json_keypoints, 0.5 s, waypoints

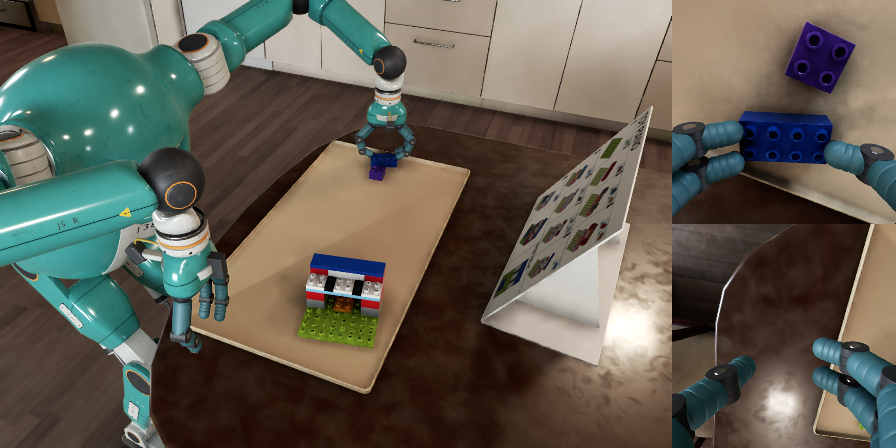R 454 -272 154, 0 -1 -100, -24 97 -1, 41, tips 0 -29 145, 12 29 147, -12 29 147. L 441 447 27, 0 0 -100, -91 -41 0, 52, tips 0 35 133, 12 -34 134, -12 -34 134. Base. Camera 832 -648 722, -34 71 -62, 90 43 0
{"right": {"points": [453.9, -271.2, 274.1, 461.2, -302.0, 154.4, 446.9, -242.9, 153.8], "thumb": [0.0, -29.3, 145.4], "index": [11.5, 28.7, 147.1], "middle": [-11.5, 28.6, 147.1]}, "left": {"points": [441.4, 447.4, 146.7, 408.7, 432.3, 26.7, 474.2, 462.1, 26.7], "thumb": [0.0, 35.0, 132.6], "index": [11.5, -34.1, 133.9], "middle": [-11.5, -34.0, 133.5]}, "base": [0.0, 0.0, 0.000]}

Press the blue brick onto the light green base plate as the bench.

{"right": {"points": [454.1, -270.3, 274.1, 461.5, -301.2, 154.4, 447.1, -241.9, 153.8], "thumb": [0.0, -28.6, 145.3], "index": [11.5, 29.0, 147.0], "middle": [-11.5, 28.4, 147.2]}, "left": {"points": [441.9, 446.8, 144.8, 417.7, 435.6, 24.8, 466.1, 457.5, 24.8], "thumb": [0.0, 27.4, 129.9], "index": [11.5, -27.8, 131.6], "middle": [-11.5, -27.8, 131.3]}, "base": [-0.1, 0.2, 0.000]}
